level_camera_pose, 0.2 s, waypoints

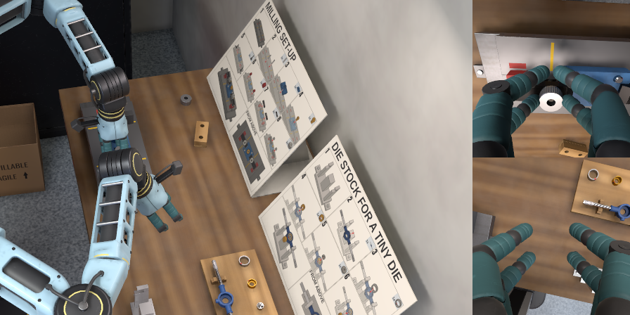R -35 1351 973, 37 90 21, 50 0 -87, 38, tips 19 -27 131, 19 27 131, -19 27 131, -19 -27 131. L -170 1443 1209, 0 100 0, -31 0 95, 3, tips 19 10 131, 19 -10 131, -19 -20 131, -19 20 130. Base. Camera 2387, 7 76 64, 100 -8 0
R491838493537590521550500413038t500500500i500500500m500500500r500500500 L457861552500600500469500595003t500500500i500500500m500500500r500500500 B500500500

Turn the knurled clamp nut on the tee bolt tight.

Rt500500499m500501500 L457861554500600500510500600003m500517494r500483494
